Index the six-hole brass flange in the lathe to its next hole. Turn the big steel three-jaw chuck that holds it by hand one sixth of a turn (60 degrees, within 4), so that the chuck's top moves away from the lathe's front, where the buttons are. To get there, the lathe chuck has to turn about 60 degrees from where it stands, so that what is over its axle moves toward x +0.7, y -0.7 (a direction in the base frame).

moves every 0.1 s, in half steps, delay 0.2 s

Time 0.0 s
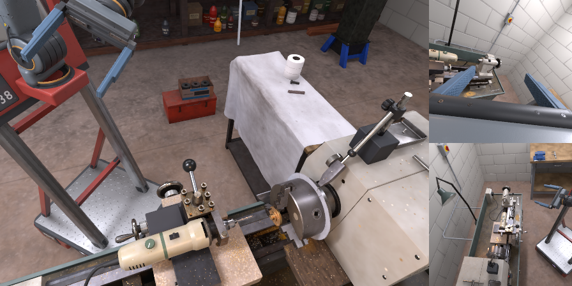C547 R434574359470529409411458516128e365507452

hold
R516502501502498499500
R544506501506492495500
R575510500511486491500
R598516502516484488500
R610518502516482488500
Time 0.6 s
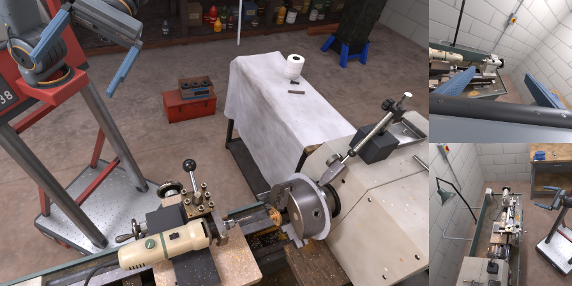C547 R440575360474532409409460512128e366507451

R614520503516480488460
R613518500516480488460
R613520500514480488460
R613522500515480486460
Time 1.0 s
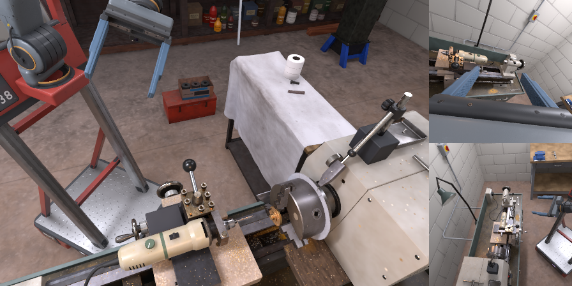C547 R462578360488544411406467496097e375507449

R613522498515478486460
R612524496515480486460
R612524494513480485460
R611526493513480485460
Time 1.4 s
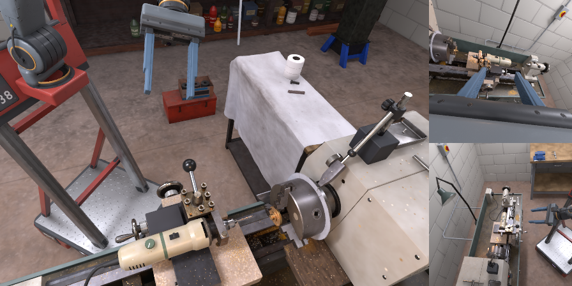C547 R486583360504553416405477480063e386509446

R609530491513480485460
R605538485513482485460
R599546477511484483460
R589556468511484483470
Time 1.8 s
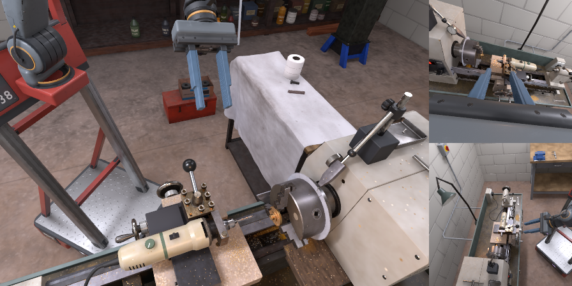C547 R511590358522561424407490465030e400513441

R581564460514484481500
R566566455513484483500
R554562453511486483500
R539552461508490486500
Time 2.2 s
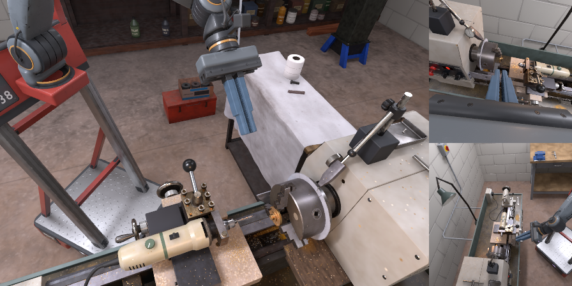C547 R527601352535564431410503457006e409516436

R526540468507492490500
R514524481504494493500
R505512491
hold
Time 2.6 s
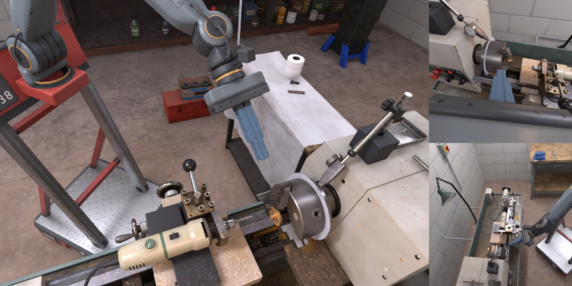C547 R535611344545564438414513451000e416521428

hold
R500502494
R506514475
R512528453
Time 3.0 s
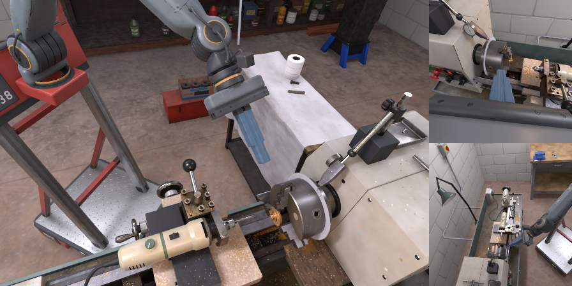C547 R535612344546564438414514451000e416521428

R515530444
R516522448
R513512458
R512506468500498500500
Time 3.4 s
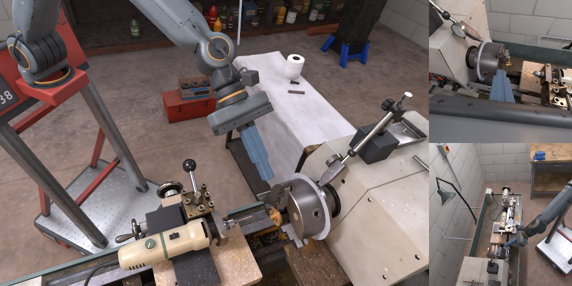C547 R537616335545564438414514451000e420525424

R508498480
R508496481502500501500
R507494483504500501500
R508492481506500502500
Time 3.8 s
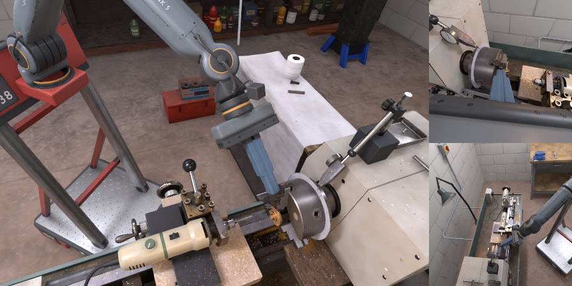C547 R539618328546565439414514450000e423528419

R512492474506500502500
R512494472508500502500
R513496470508500502500
R511500470508500502500
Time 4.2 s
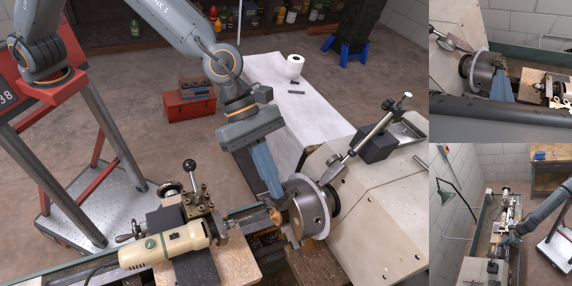C547 R541616324544569443414514451000e425531416

R511502472508500502500
R510504474506500502500
R508506480504500501500
R507506483504500499500
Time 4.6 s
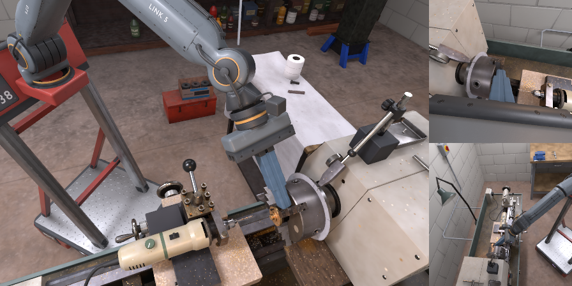C547 R543617319542574447414515452000e428535411

R503504489
R503504490502500501500
R502504494
R502504494
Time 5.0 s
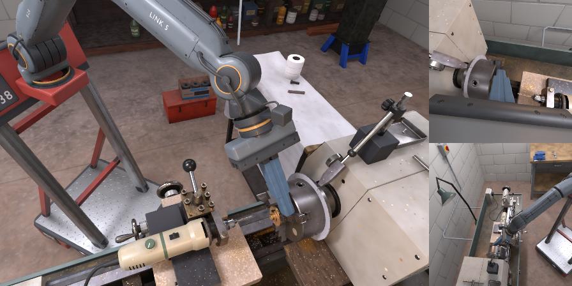C547 R544617317542575449414517452000e429537409

hold
hold
hold
R494490507
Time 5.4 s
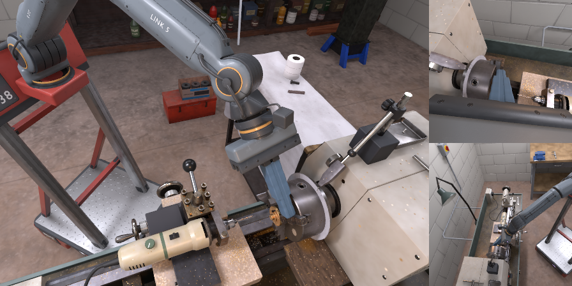C547 R544618316542575449414516452000e429538409

R487478515
R474454530
R466438542
R457422552
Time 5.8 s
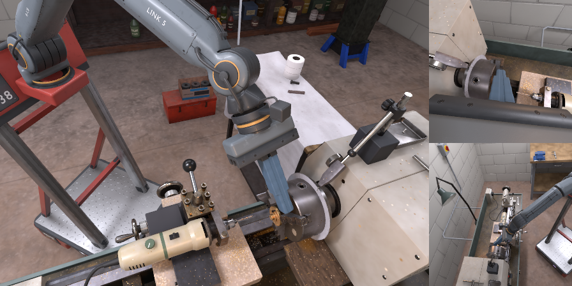C547 R542615318542575449414516452000e428536410

R456420556501500502540
R457422554501500502540
R460428551500500500540
R467440540500500500540
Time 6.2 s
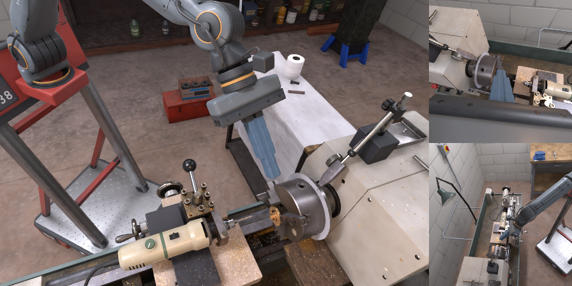C547 R534599329542575449414516452000e418525419

R474454532502500501540
R483470522502500501540
R490480514500500500540
R496492505499500502540
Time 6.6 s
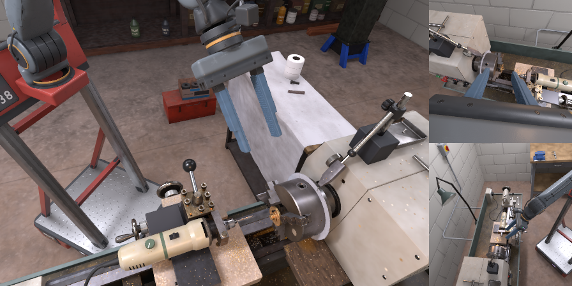C547 R527587337543575449414517452077e407518427

R498498501501500502532
hold
hold
hold
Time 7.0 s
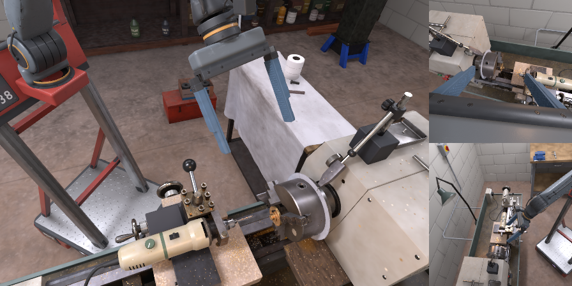C547 R526586338542575449414516452128e406517427

hold
hold
hold
hold
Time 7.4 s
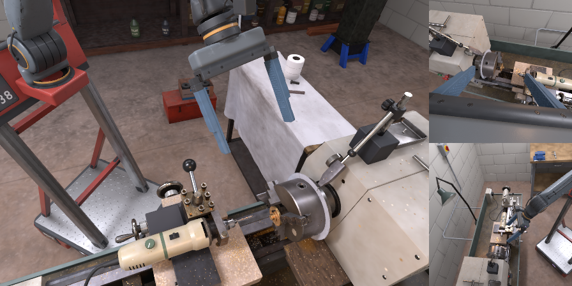C547 R526586338542575450414516452128e406517427

hold
hold
hold
hold
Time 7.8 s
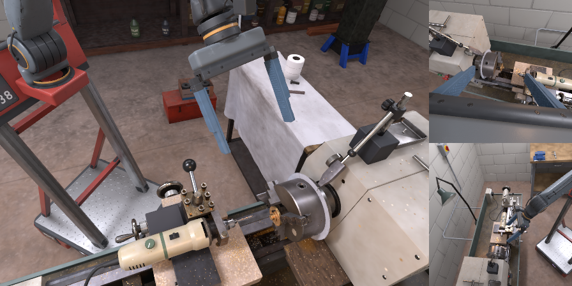C547 R526586338542575450414516452128e406517427

done
